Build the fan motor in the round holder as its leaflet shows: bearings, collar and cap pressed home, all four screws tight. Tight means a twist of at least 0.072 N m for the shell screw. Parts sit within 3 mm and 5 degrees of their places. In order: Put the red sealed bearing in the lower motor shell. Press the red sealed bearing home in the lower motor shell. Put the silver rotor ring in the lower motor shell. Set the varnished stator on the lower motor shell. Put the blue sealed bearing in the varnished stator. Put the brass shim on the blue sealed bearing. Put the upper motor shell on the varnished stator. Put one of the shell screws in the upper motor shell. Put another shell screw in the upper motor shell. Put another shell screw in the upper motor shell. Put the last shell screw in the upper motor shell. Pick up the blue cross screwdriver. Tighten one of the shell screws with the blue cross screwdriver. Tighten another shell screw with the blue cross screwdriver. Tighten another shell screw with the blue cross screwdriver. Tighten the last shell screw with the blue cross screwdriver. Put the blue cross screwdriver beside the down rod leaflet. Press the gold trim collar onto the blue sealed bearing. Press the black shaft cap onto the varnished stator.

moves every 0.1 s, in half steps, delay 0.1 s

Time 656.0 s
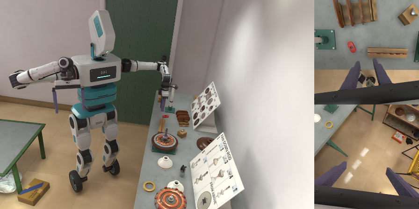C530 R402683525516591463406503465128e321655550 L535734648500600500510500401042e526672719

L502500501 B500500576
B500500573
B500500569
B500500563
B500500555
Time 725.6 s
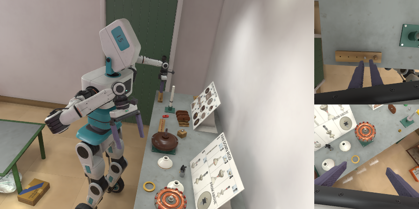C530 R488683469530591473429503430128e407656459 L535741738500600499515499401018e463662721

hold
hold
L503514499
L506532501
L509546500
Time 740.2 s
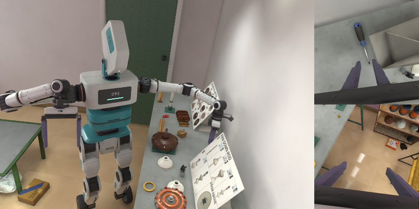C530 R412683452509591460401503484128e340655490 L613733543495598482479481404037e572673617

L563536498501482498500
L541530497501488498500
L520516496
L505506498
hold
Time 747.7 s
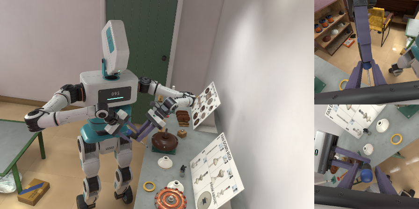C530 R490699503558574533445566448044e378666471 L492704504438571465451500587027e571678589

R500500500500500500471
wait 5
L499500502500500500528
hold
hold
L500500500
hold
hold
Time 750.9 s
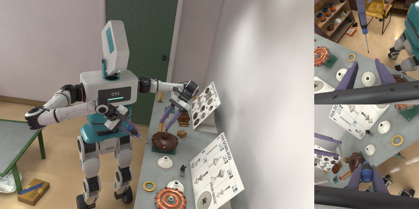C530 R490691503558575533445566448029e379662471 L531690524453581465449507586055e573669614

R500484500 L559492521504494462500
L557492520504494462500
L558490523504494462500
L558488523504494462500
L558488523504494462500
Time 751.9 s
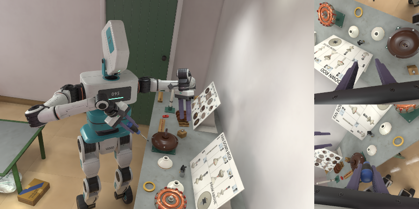C530 R490687502558574533445566448029e380660471 L562684536520593470455536582055e573662615

L514496504e498492504
L504500500501500498500e500498500
L500500500
hold
hold
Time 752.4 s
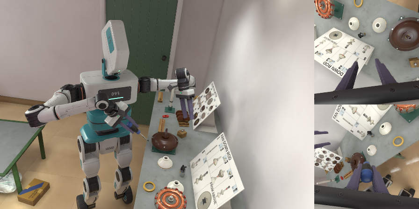C530 R490687503558574533445566448029e380660471 L566683537529591471457539582055e573660616

B500500505
B500500513
B500500523
B500500532
R501500503 L501500503 B500500540
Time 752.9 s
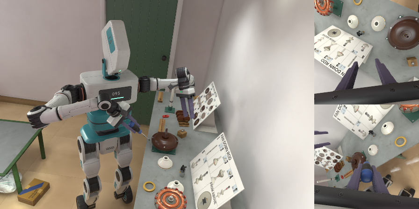C530 R493687504557574535447566446029e384660469 L568683542530591472454539580055e571660621

B500500548
B500500555
B500500562
B500500568
R502498501 L501500503500498500500 B500500572
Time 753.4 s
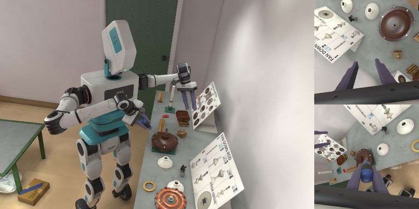C530 R508687517549574545459566437029e408660461 L574683568534591478440539570055e563660646

B500500575
B500500578
B500500580
B500500581
B500500580
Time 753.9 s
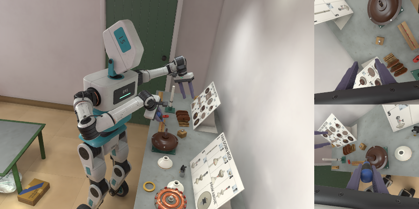C530 R525687540534575557479566428029e446660458 L574683609539591489422539549055e541661680

B500500578
B500500575
B500500571
B500500566
B500500561
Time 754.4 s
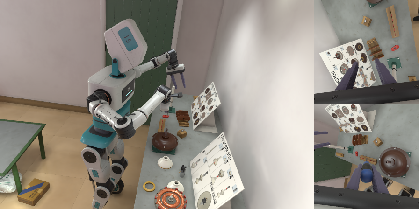C530 R535687568516575565500565424029e483660466 L562683648541591501411539524055e510661706

B500500554
L501500498 B500500546
R499500497 B500500538
B500500530
L501500498 B500500521
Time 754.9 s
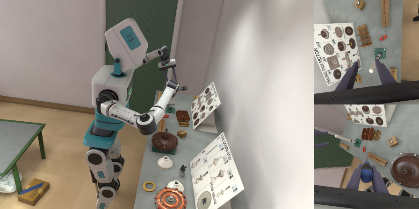C530 R537687588503575567515565426029e505660478 L549683671540591509408539506055e485660718

B500500511
R501500498 L501500498
hold
L501500498500502500500
L500500500
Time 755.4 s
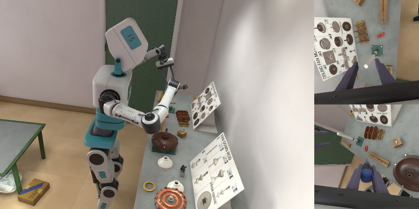C530 R537687591501574567518566427029e510660480 L545683675539591511408539503055e481660719

hold
hold
hold
R501504498494500499500
R504510497487502500500
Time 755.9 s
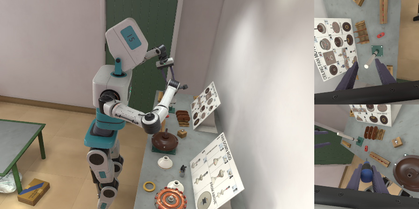C530 R537687591501575566518565426029e510660480 L545683675539591510408539503055e480661719

R504518495478504501500
R505522494471504500500
R508524493468502498500
R508526493467502500500
R507524490466504502500
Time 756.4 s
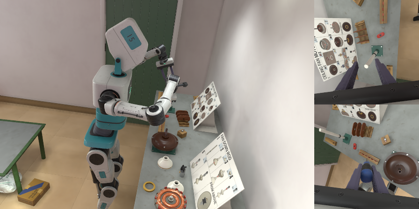C530 R539693590502589546516545412029e514653488 L545683675539591510408539503055e480660719

R507522490466504502500
R507522490466504502500
R507524490466504502500
R506522492469504501500
R504518491471502502500
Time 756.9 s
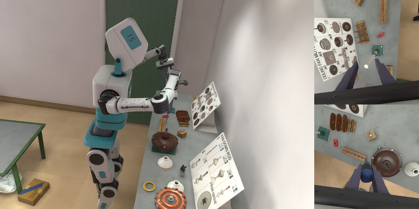C530 R541699587501599515512515402029e519645504 L545683675539591510408539503055e480660719

R503512493478502501500
R502508496487502500500
R501504498493502501500
R501502498497500501500
hold
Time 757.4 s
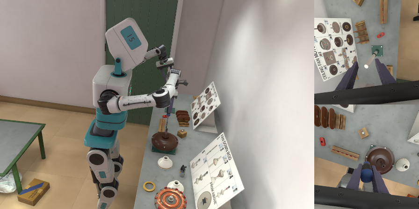C530 R541702586500600500510500400029e521643514 L545683675539591510408539503055e480660719

hold
R499512502500482500500e500502500
R499526502500466500500
R499532502500460500500
R500532500500462500500
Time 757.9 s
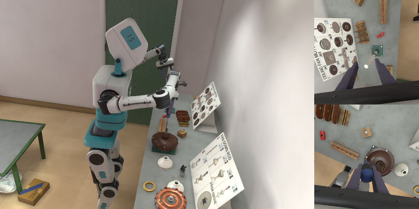C530 R541706586500600500527500404029e521644514 L545683675539591510408539503055e480661719

R500524500500476500500
R500518500
R500516500
R500514500500508500500
R500512500500548500500
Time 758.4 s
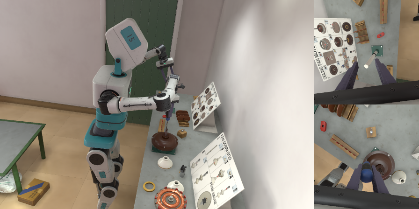C530 R541711586500600500540500408029e522648513 L545683675539591510408539503055e480661719

R500512500502590501500
R501512498502610501500e496486498
R501512498502614501500e496482500
R500512500500614500500e495484502
R500512500499614502500e496486505
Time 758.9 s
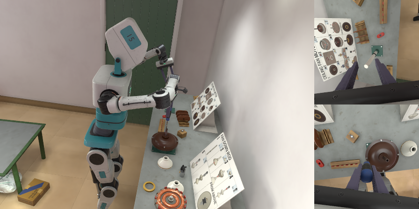C530 R541711586500600500456500410029e521644513 L545683675539591510408539503055e480660719

R501512498499614502500e495486502
R501512498500614500500e495484502
R499512497500614500500e495484502
R498512499500614500500e494482504
R498512499500614500500e492480503
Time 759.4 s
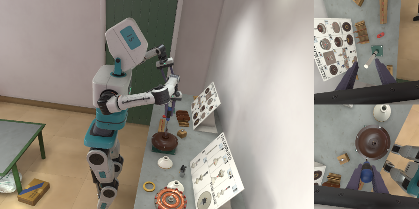C530 R542711586500600500400500495029e519639514 L545683675539591510408539503055e480660719

R498512499500614500500e493482506
R498512499499614502500e492480507
R500512500499614502500e491478509
R498512499500614500500e489476510
R498512499500614500500e489476510
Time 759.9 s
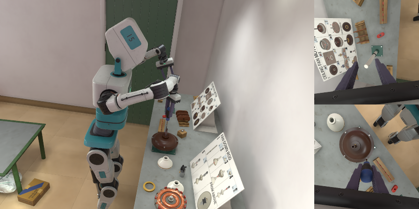C530 R542711586500600500447500585029e517632516 L545683675539591510408539503055e480660719

R498512499500614500500e488476512
R498512499499614502500e486474516
R499512502499614502500
R497512501499614502500
R497512501500614500500
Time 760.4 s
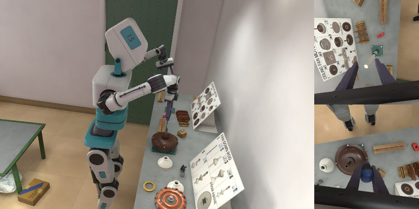C530 R541711586500600500548500588029e513625519 L545683675539591510408539503055e480661719

R497512501500614500500
R499512502501614503500
R500512500501606503500
R497512501500568500500
R497512501
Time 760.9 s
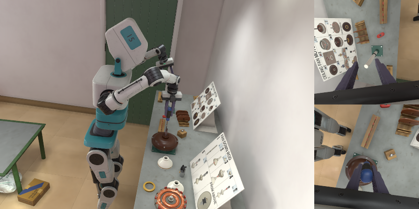C530 R542711586500600500600500507029e508617524 L545683675539591510408539503055e480661719

hold
hold
R500498500
R500488500501498503500
R500482500501486503500
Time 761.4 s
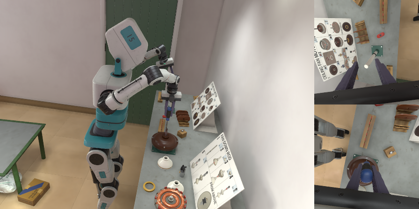C530 R541711586500600500600500503029e507616525 L545683675539591510408539503055e480661719

R500486500500466500500
R498494499500430500500
R500500500500400500500e517520482
R500500500500388500500
R500500500500384500500
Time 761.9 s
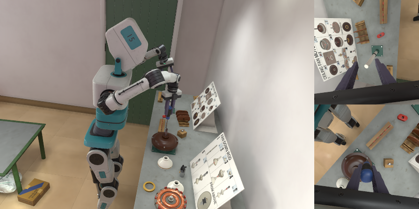C530 R541708586500600500580500559029e509619522 L545683675539591510408539503055e480660719

R500500500500382500500
R501500498500384500500
R501500498500384500500
R500500500502384501500
R500500500502384501500e511526490
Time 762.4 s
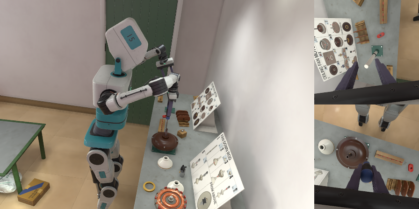C530 R541708586500600500483500599029e515628517 L545683675539591510408539503055e480660719

R500500500500382500500
R500500500500382500500
R502500501500384500500
R502500501500384500500
R500500500500382500500e510520498
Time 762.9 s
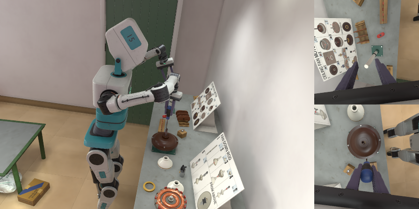C530 R542708586500600500404500529029e518636514 L545683675539591510408539503055e480661719

R500500500500382500500
R500500500500384500500
R499502502499384502500
R500500500499382502500
R500500500500382500500e504516500
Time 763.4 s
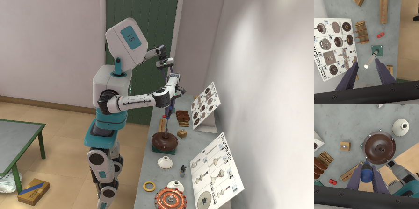C530 R541708586499600500431500427029e521642513 L545683675539591510408539503055e480660719

R499502502500388500500
R500506500500416500500
R500508500500450500500
R500510500500476500500
R500512500
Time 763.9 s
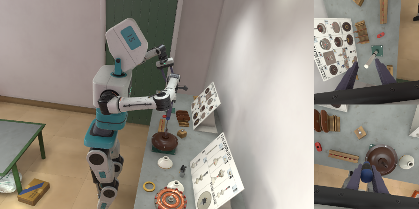C530 R542710586499600500501500400029e522647513 L545683675539591510408539503055e480661719

R500514500
R500512500500508500500
R500512500500546500500
R500512500500588500500e496488498
R500512500500606500500e496484500
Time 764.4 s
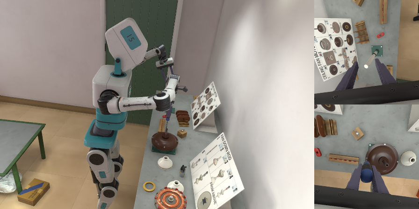C530 R542711586500600500479500402029e522647513 L545683675539591510408539503055e480661719

R500512500500610500500e496486500
R501512498500612500500e496486500
R501512498502612501500e495486497
R501512498500612500500e494484499
R500512500500610500500e495484502
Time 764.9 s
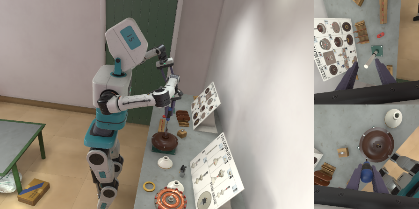C530 R542711586500600500406500467029e520642514 L545683675539591510408539503055e480661719

R498512499500610500500e495484502
R498512499500612500500e494482504
R498512499500612500500e493482506
R498512499499610502500e493482506
R500512500499610502500e490480507
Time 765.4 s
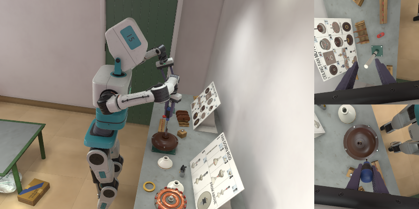C530 R541711586501600500423500564029e518636515 L545683675539591510408539503055e480660719

R498512499500612500500e490478507
R498512499500612500500e489478508
R498512499500610500500e489476510
R500512500499610502500e488476512
R500512500499612502500
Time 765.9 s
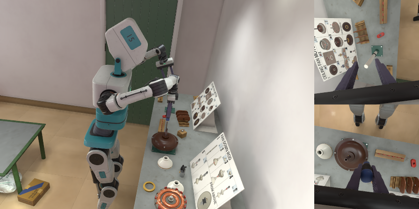C530 R541711586501600500515500599029e515629517 L545683675539591510408539503055e480661719

R498512499500612500500
R498512499500610500500
R499512502499610502500
R499512502499612502500
R497512501500612500500
